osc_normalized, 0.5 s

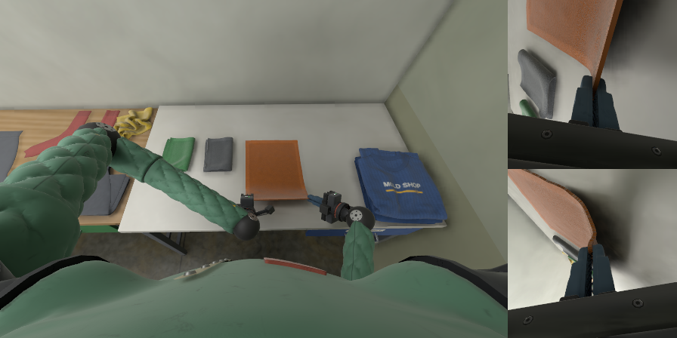R 469 -238 887, 61 57 -55, -67 0 -74, 4. L 467 24 887, 74 0 -67, -67 -1 -74, 3. Base. Head 0 58. Camera 126 1 1675, 53 0 -85, 0 -100 0

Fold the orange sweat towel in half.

[0.066, 0.004, 0.065, 0.000, 0.058, 0.001, 0.89, 0.066, 0.000, 0.065, 0.012, 0.060, 0.000, 0.94, 0.000, 0.000, 0.000, 0.000, 0.000]
